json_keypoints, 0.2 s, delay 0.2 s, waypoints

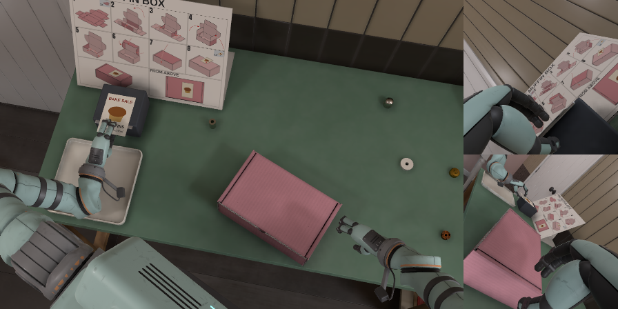R 443 -179 151, 7 25 -97, 24 94 26, 40, tips 13 13 104, 18 65 105, 4 66 106. L 360 468 75, 77 34 -54, -50 -22 -84, 24, tips 13 -21 104, 17 -57 105, 4 -57 106. Base. Camera 69 -109 1347, 30 21 -93, 57 -82 0
{"right": {"points": [435.0, -209.6, 267.4, 435.9, -207.4, 143.7, 450.1, -151.5, 159.2], "thumb": [13.0, 13.2, 104.2], "index": [17.9, 65.0, 104.9], "middle": [3.5, 66.2, 105.7]}, "left": {"points": [268.3, 426.8, 140.5, 349.7, 462.9, 57.0, 371.3, 472.4, 93.6], "thumb": [12.5, -21.1, 104.2], "index": [17.5, -57.3, 105.4], "middle": [3.7, -57.4, 105.5]}, "base": [0.0, 0.0, 0.000]}

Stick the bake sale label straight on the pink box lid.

{"right": {"thumb": [13.2, 12.9, 104.2], "index": [17.9, 65.2, 104.9], "middle": [3.6, 66.1, 105.8]}, "left": {"points": [268.6, 427.4, 141.4, 351.9, 464.1, 61.4, 368.7, 471.6, 89.3], "thumb": [12.5, -26.1, 104.2], "index": [17.5, -52.3, 105.4], "middle": [3.7, -51.4, 105.5]}, "base": [0.0, 0.1, 0.001]}
